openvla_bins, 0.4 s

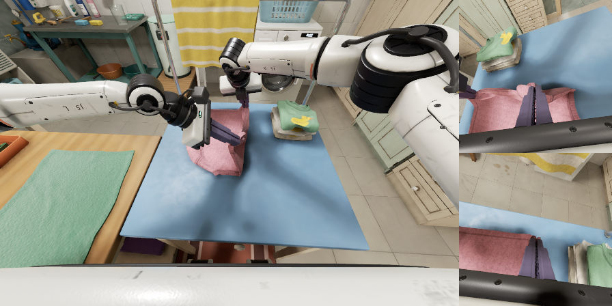R 66 -202 628, 21 14 97, 98 -5 -20, 3. L 17 -39 470, 68 28 68, 3 91 -41, 3. Base. Head 0 52. Camera 1231, 0 -61 -79

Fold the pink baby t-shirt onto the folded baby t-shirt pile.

120 135 137 132 145 120 0 112 142 147 141 140 138 0 128 128 128 128 128
